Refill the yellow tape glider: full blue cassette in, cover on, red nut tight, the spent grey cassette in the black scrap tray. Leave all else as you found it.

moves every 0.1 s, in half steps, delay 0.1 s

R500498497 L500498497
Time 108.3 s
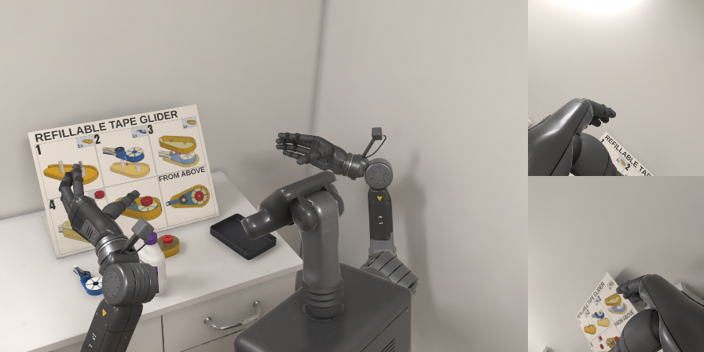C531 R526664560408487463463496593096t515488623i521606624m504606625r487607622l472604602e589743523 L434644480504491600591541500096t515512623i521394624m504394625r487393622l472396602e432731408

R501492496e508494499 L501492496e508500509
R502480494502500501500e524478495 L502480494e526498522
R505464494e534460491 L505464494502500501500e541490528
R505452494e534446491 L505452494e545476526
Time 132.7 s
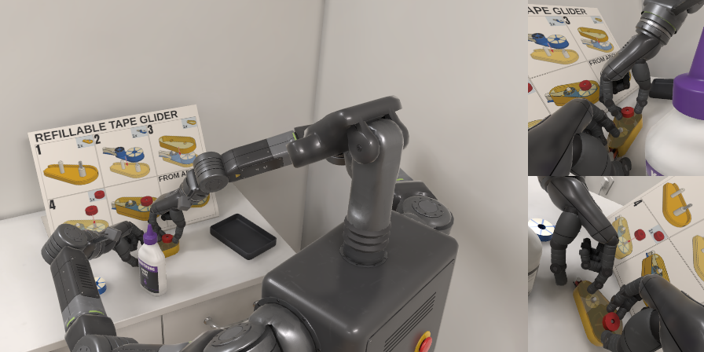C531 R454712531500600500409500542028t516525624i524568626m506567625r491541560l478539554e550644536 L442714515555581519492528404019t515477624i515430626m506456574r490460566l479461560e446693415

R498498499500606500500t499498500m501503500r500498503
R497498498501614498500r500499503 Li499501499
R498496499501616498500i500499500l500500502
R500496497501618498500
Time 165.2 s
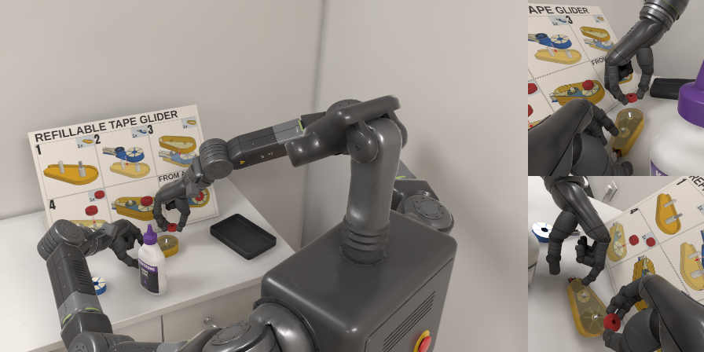C531 R458705535500600500404500529018t514530624i524562625m506562626r490543556l478541551e559636538 L438710512554582515493522403031t515485624i514422625m506456574r490460566l479461560e443688414

R550522540500542500500e531506508 L417486430473490500500
R532516527500528500500e519506504 L426498422471490498500
R516508509 L448502433478492499500
R506502502500504500500 L468504449483494500500
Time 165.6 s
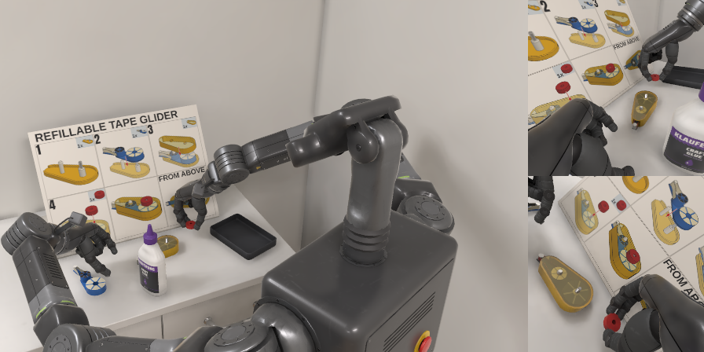C531 R467709542499600500414500552018t514530624i524562625m506562626r490543556l478541551e563636539 L424708500554584505500506400035t515487624i515419625m506456574r490460566l479461560e437682410

L489502474
L497500490
hold
hold
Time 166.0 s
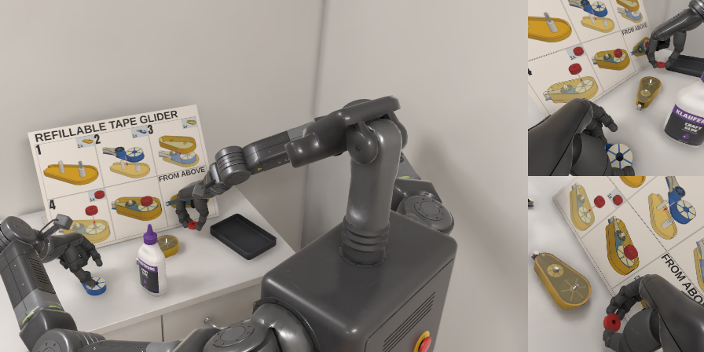C531 R468710543500600500415500553018t514530624i524562625m506562626r490543556l478541551e564637539 L419709493555584500503498400035t515488624i515419625m506456574r490460566l479461560e435681407

R501506498
R501514498
R501524498501500498500
R501528498t501515496m500490495
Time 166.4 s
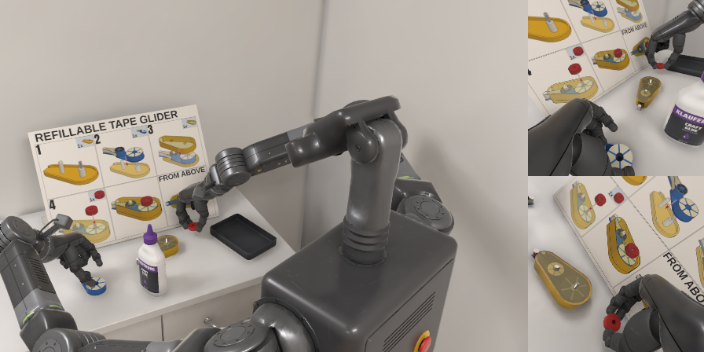C531 R468712543500600500415500553018t514530624i524562625m506562626r490543556l478541551e563638539 L419709493555584500503498400035t515488624i515419625m506456574r490460566l479461560e435681407

R502526497
R501516498
R501508498
R501502498t501512497i499495498m499493497
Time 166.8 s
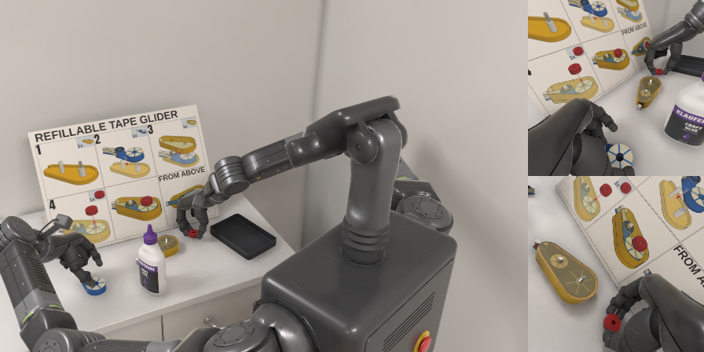C531 R468717543500600500415500553018t514529624i524561625m507562625r490543556l478541551e562640539 L419709493555584500503498400035t515488624i515419625m506456574r490460566l479461560e435681407

Rt500504499i500498499m500498499
Rt500499500i500501500m500501500
R501492498t500499500i500502500m500501500
R502484497t500498500i500502500m500502500
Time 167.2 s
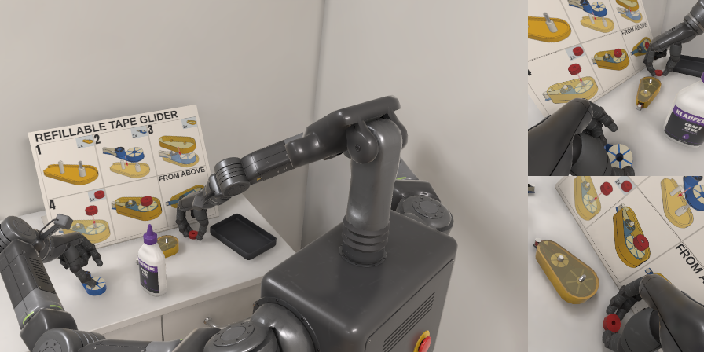C531 R468717543500600500415500553021t514527624i524562625m506563625r490543556l478541551e562640539 L419709493555584500503498400035t515488624i515419625m506456574r490460566l479461560e435681407

R502470494t500498500i500503500m500502500
R500460490t500495500i500507500m500507500r500499501l500499501
R499454482t500495500i500508500m500507500r500499502l501498503
R499456474t501497500m500506500r500498506l500498505
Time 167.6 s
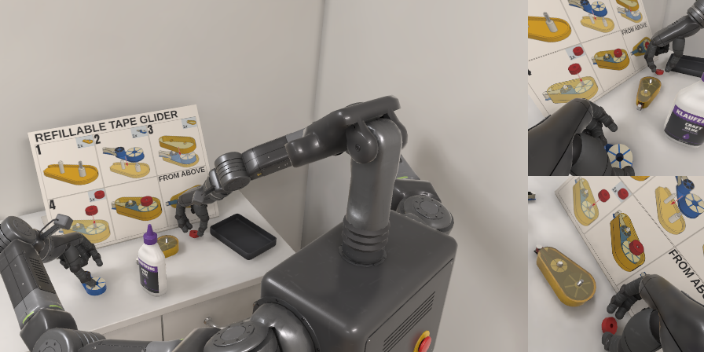C531 R467711542500600500415500553029t514524624i524567625m506567625r490543556l478541551e563637539 L419709493555584500503498400035t515488624i515419625m506456574r490460566l479461560e435681407

R500468473r500499504
R500480480r500497504l500500502
R498490489r500498503l500501503
Rr500499503
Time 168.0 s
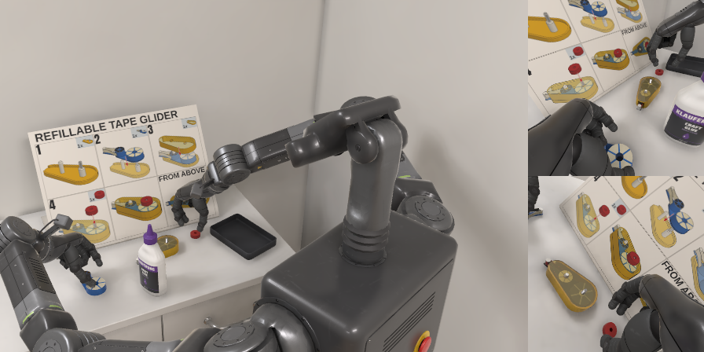C531 R467706537500600500415500553035t515522624i524572625m506572625r490541561l478539556e563635539 L419709493555584500503498400035t515488624i515419625m506456574r490460566l479461560e435681407

R501496498r500500502
Rr500500502l501500501
Rl501500501
Rt500496501i499505502m500496498r500500501
Rt500486502i497516503m499483487l500499501
